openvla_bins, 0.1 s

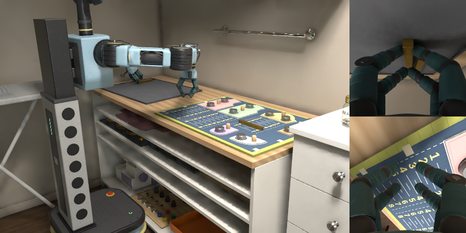R 60 -113 1722, -8 95 29, 99 4 14, 22, tips 18 -19 131, 19 19 131, -19 19 131, -19 -19 131. L -245 -253 2362, 47 66 59, -62 -22 75, 9, tips 19 13 130, 19 -12 131, -19 -5 128, -19 6 128. Base. Camera 506, -4 -95 -31

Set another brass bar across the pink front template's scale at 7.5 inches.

128 128 128 128 128 128 50 128 128 128 128 128 128 128 128 128 128 128 128 126 128 125 126 128 129 0 128 128 128 128 128 128 128 128 128 128 128 128 128 128 128
